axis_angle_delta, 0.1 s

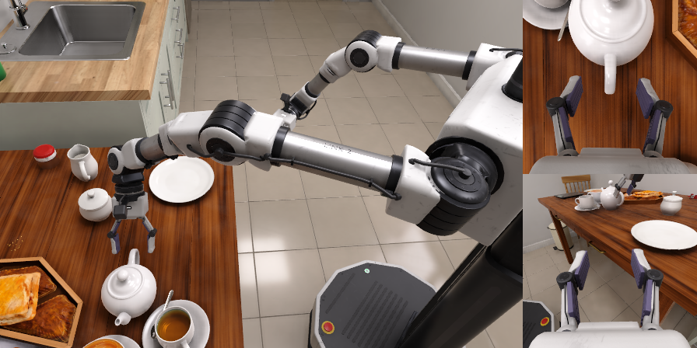R 599 37 844, -13 99 -8, 99 13 0, 55. L 596 554 836, -39 42 -82, 73 68 0, 70. Camera 77 753 1610, 41 -56 -72, -77 -63 4

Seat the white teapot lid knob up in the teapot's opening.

right position: 0.0 0.0 0.0
left position: -0.1 -0.7 5.2; rotation: 0.00 0.80 0.60 0.2
